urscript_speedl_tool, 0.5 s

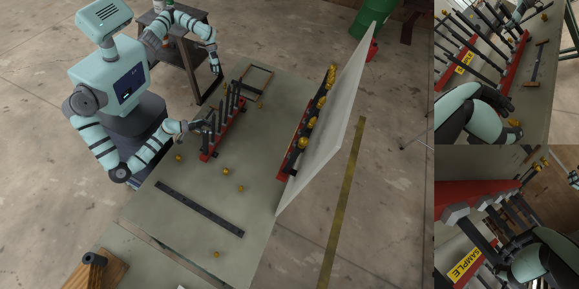R 7 870 643, 88 0 -47, 47 6 88, 7, tips 14 30 104, 20 50 105, 5 49 105. L 10 874 1069, 1 100 0, -44 0 90, 24, tips 13 -21 104, 20 -57 105, 5 -58 105. Base. Camera 1015, 3 84 54, 100 -4 0

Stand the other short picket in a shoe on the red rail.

speedl(in_tool([0.027, 0.002, -0.002, 0.00, 0.00, 0.00]), a=5) # right
rq_move(255) # right
set_thumb([0.000, -0.005, 0.003]) # right
set_index([0.001, 0.002, 0.002]) # right
set_middle([0.001, 0.002, 0.002]) # right
speedl(in_tool([0.000, 0.000, 0.000, 0.00, 0.00, 0.00]), a=5) # left
rq_move(181) # left
set_thumb([0.000, 0.000, 0.000]) # left
set_index([0.000, 0.000, 0.000]) # left
set_middle([0.000, 0.000, 0.000]) # left
set_base([0.000, 0.000, 0.000])
